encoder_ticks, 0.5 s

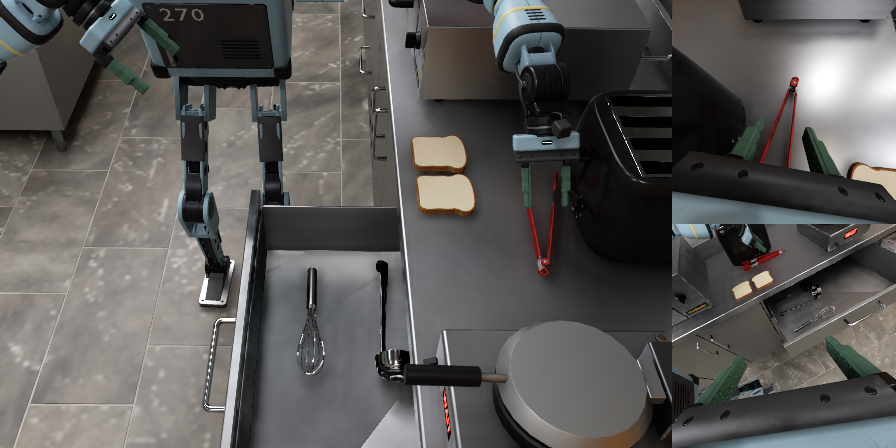R joints 87 34 -40 128 -94 82 11, 406 -42 1136, 19 72 -66, 96 -29 -4, 110. L joints 131 78 -124 71 -79 40 -21, 561 664 961, 59 8 -80, -12 -98 -18, 54. Torso joints 443. Camera 1447 268 1824, -69 1 -72, 0 100 1
3036,2440,1589,3504,979,2976,2173,110,3539,2931,637,2852,1148,2505,1814,54,443

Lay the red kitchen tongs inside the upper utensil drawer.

3035,2441,1590,3505,979,2976,2173,110,3383,2854,670,2734,1306,2413,1690,38,443
